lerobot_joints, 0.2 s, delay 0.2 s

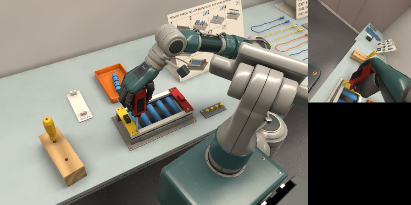R joints 86 52 -67 125 105 -72 -7, 386 -35 224, -1 -1 -100, 15 99 -1, 36, tips 15 25 123, 21 76 125, 4 77 125, -12 76 122, -27 74 110. Torso joints 684. Base. Camera -61 294 865, 50 -43 -75, -61 -79 6
{"j1.pos": 86.4, "j2.pos": 52.0, "j3.pos": -66.8, "j4.pos": 124.7, "j5.pos": 105.2, "j6.pos": -72.1, "j7.pos": -7.1, "grip.pos": 38, "thumb_x.pos": 15.4, "thumb_y.pos": 25.2, "thumb_z.pos": 123.4, "index_x.pos": 21.2, "index_y.pos": 76.1, "index_z.pos": 125.0, "middle_x.pos": 3.8, "middle_y.pos": 76.9, "middle_z.pos": 124.8, "ring_x.pos": -12.4, "ring_y.pos": 75.5, "ring_z.pos": 121.9, "little_x.pos": -27.3, "little_y.pos": 73.7, "little_z.pos": 109.5, "t1.pos": 684.3, "forward.pos": 0.0, "left.pos": 0.0, "turn_left.pos": 0.0}

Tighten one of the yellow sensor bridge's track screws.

{"j1.pos": 86.2, "j2.pos": 51.9, "j3.pos": -67.4, "j4.pos": 125.0, "j5.pos": 104.2, "j6.pos": -72.2, "j7.pos": -6.5, "grip.pos": 22, "thumb_x.pos": 17.5, "thumb_y.pos": 51.2, "thumb_z.pos": 114.4, "index_x.pos": 20.3, "index_y.pos": 60.9, "index_z.pos": 121.8, "middle_x.pos": 4.1, "middle_y.pos": 67.6, "middle_z.pos": 123.0, "ring_x.pos": -12.4, "ring_y.pos": 70.5, "ring_z.pos": 120.9, "little_x.pos": -27.1, "little_y.pos": 74.4, "little_z.pos": 109.6, "t1.pos": 683.3, "forward.pos": 0.0, "left.pos": 0.0, "turn_left.pos": 0.0}
